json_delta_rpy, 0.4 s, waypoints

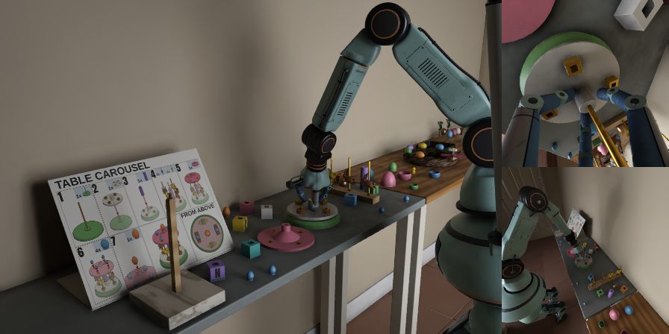R 450 -43 859, 22 -38 -90, 43 -79 44, 39, tips 0 -26 145, 24 14 147, -24 15 147. Base. Camera -99 1247 1354, 50 -83 -26, -86 -51 -2

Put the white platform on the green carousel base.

{"arm": {"position": {"x": -3.5, "y": 5.6, "z": 15.8}, "rotation": {"roll": 0.3, "pitch": 0.2, "yaw": 0.0}, "grip": 0.32, "thumb": {"thumb_x": 0.0, "thumb_y": -10.2, "thumb_z": 3.2}, "index": {"index_x": 0.2, "index_y": 0.3, "index_z": 0.0}, "middle": {"middle_x": 0.1, "middle_y": -0.2, "middle_z": 0.0}}}
